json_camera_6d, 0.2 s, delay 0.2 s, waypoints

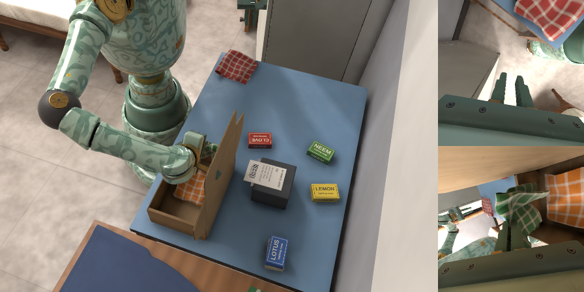R -46 -3 1092, 27 -22 94, -23 93 29, 4. L 124 -492 1508, -1 57 82, -100 -1 -1, 18. Base. Camera 1063, 0 -56 -83
{"right": {"position": [-0.046, -0.003, 1.092], "rotation": [0.935, 0.297, -0.195, -0.234, 0.928, 0.289], "gripper": 0.004}, "left": {"position": [0.124, -0.492, 1.508], "rotation": [-0.006, 0.824, -0.566, -1.000, -0.011, -0.006], "gripper": 0.018}, "base": [0.000, 0.000, 0.000]}

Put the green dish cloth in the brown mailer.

{"right": {"position": [-0.041, -0.003, 1.118], "rotation": [0.934, 0.294, -0.202, -0.239, 0.936, 0.260], "gripper": 0.004}, "left": {"position": [0.124, -0.492, 1.508], "rotation": [-0.011, 0.821, -0.571, -1.000, -0.008, 0.008], "gripper": 0.018}, "base": [0.000, 0.000, 0.000]}
